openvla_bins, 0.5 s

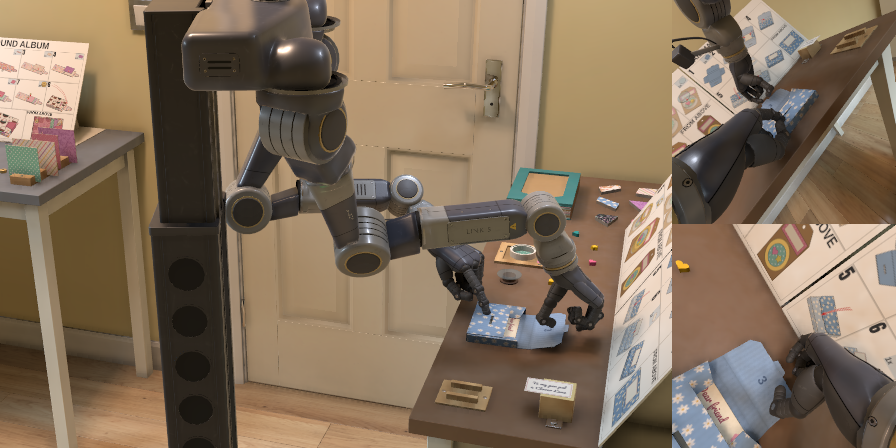R 400 187 1727, -22 92 34, 96 15 23, 24, tips 16 20 107, 17 74 108, 6 44 74, -10 40 66, -22 39 60. L 239 151 1844, 19 96 21, -69 -2 72, 0, tips 32 -78 94, 29 -110 122, 5 -40 64, -10 -38 58, -22 -38 54. Base. Camera 857, -1 -92 -38

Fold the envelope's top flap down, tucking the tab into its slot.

126 133 129 128 128 128 63 128 128 128 128 128 128 128 128 128 128 128 128 128 128 128 128 128 128 128 128 128 2 128 128 128 128 128 128 128 128 128 128 128 128 128 128 128 128 128 128
